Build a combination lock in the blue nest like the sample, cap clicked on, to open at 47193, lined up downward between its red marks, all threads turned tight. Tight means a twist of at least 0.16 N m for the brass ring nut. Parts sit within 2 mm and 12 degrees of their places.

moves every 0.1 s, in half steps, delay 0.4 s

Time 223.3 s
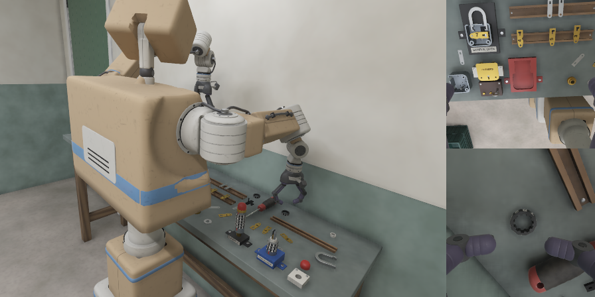C520 R574633483500600500403500477042t500470630i500529631e551542436 L482563533500600500572500430126t500575646i500426647e428492527

hold
R494516493500482500500
R492536494500464500500
R490544494500466500500
R493542496502476499500
R495532495502486499500
R499516496
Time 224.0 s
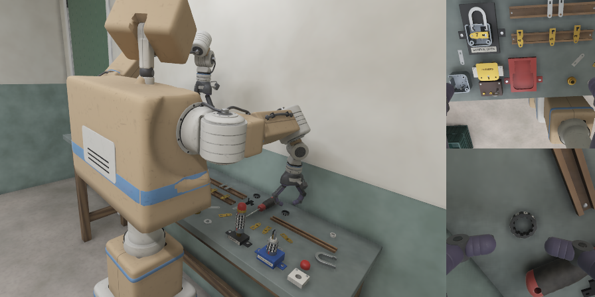C520 R574636483500600500405500469042t500470630i500529631e551543436 L482563533500600500572500430126t500575646i500426647e428492527

hold
R497498497
hold
hold
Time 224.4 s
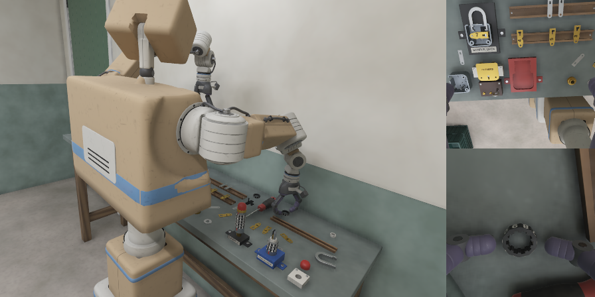C520 R573644483500600500411500454042t500470630i500529631e549549437 L482563533500600500572500430126t500575646i500426647e428492527

Rt500506500i500490500
hold
Ri500495500
R497498495t500503500i500497500
Rt500498500i500499500
Rt500499499i500496498
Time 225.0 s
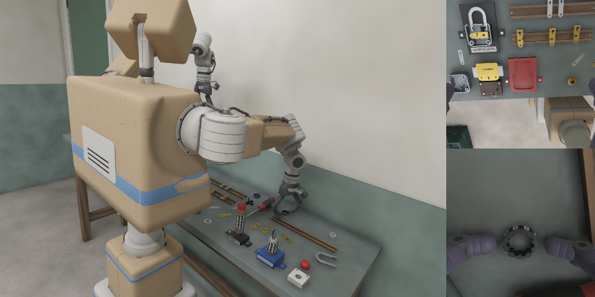C520 R573645483500600500411500454039t500472630i500527630e549550437 L482563533500600500572500430126t500575646i500426647e428492527

Rt500500499i500495498
Rt500503499i500494498
Rt500504499i500496499
hold
Ri500496499
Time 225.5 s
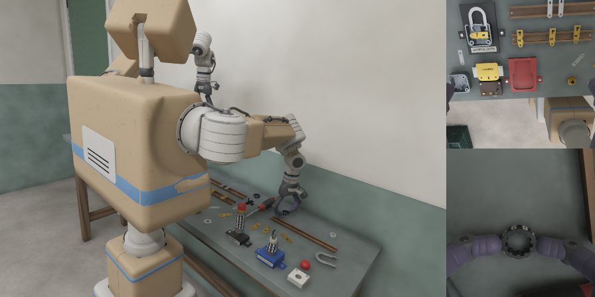C520 R573645483500600500411500454029t500475630i500520630e549550437 L482563533500600500572500430126t500575646i500426647e428492527

Ri500495499
hold
R497484495
R498464494
